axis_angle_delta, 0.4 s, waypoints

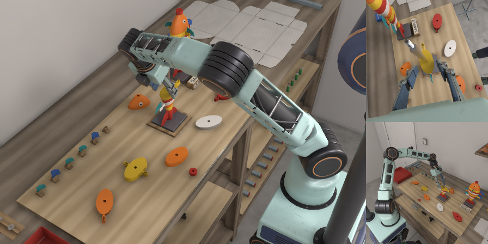R 555 -96 178, 0 -47 -88, -100 1 -1, 61. Base. Camera -76 821 1121, 37 -61 -70, -85 -52 0

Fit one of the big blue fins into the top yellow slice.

position: 2.7 5.1 0.0; rotation: 1.00 0.00 0.01 9.1
base: 0.0 0.0 0.0
